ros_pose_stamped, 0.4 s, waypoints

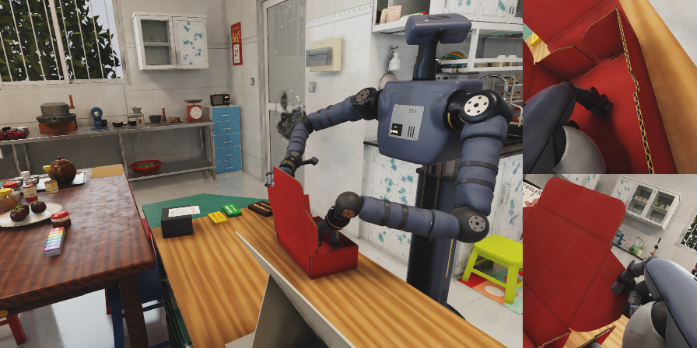R 532 -158 892, 42 50 -75, 71 33 62, 42, tips 16 8 119, 15 87 120, 7 44 74, -10 40 66, -21 39 59. L 485 41 758, 0 3 -100, -16 99 3, 88, tips 15 5 124, 23 -98 126, 6 -98 124, -10 -40 66, -21 -39 59. Base. Camera 1054 769 1299, -42 -86 -29, -89 45 -3
right_pose: {position: {x: 0.5322, y: -0.1585, z: 0.8919}, orientation: {x: 0.466, y: 0.812, z: 0.345, w: 0.063}}
right_gripper: {position: 0.0424}
right_thumb: {thumb_x: 0.0159, thumb_y: 0.0077, thumb_z: 0.1186}
right_index: {index_x: 0.0148, index_y: 0.0866, index_z: 0.1200}
right_middle: {middle_x: 0.0065, middle_y: 0.0437, middle_z: 0.0737}
right_ring: {ring_x: -0.0099, ring_y: 0.0401, ring_z: 0.0658}
right_little: {little_x: -0.0213, little_y: 0.0389, little_z: 0.0595}
left_pose: {position: {x: 0.4853, y: 0.0412, z: 0.7579}, orientation: {x: -0.080, y: 0.997, z: 0.013, w: 0.002}}
left_gripper: {position: 0.0880}
left_thumb: {thumb_x: 0.0148, thumb_y: 0.0050, thumb_z: 0.1244}
left_index: {index_x: 0.0234, index_y: -0.0982, index_z: 0.1255}
left_middle: {middle_x: 0.0065, middle_y: -0.0978, middle_z: 0.1245}
left_ring: {ring_x: -0.0096, ring_y: -0.0405, ring_z: 0.0661}
left_little: {little_x: -0.0214, little_y: -0.0395, little_z: 0.0595}
base: {forward: 0.0000, left: 0.0000, turn_left: 0.000}

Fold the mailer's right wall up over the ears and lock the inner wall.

right_pose: {position: {x: 0.5261, y: -0.1165, z: 0.8948}, orientation: {x: 0.553, y: 0.754, z: 0.348, w: 0.070}}
right_gripper: {position: 0.0407}
right_thumb: {thumb_x: 0.0166, thumb_y: 0.0099, thumb_z: 0.1186}
right_index: {index_x: 0.0148, index_y: 0.0863, index_z: 0.1205}
right_middle: {middle_x: 0.0065, middle_y: 0.0437, middle_z: 0.0745}
right_ring: {ring_x: -0.0100, ring_y: 0.0401, ring_z: 0.0663}
right_little: {little_x: -0.0216, little_y: 0.0393, little_z: 0.0593}
left_pose: {position: {x: 0.4837, y: 0.0462, z: 0.7506}, orientation: {x: -0.080, y: 0.996, z: 0.029, w: -0.004}}
left_gripper: {position: 0.0731}
left_index: {index_x: 0.0234, index_y: -0.0986, index_z: 0.1256}
left_middle: {middle_x: 0.0065, middle_y: -0.0872, middle_z: 0.1265}
left_ring: {ring_x: -0.0096, ring_y: -0.0406, ring_z: 0.0655}
left_little: {little_x: -0.0210, little_y: -0.0396, little_z: 0.0589}
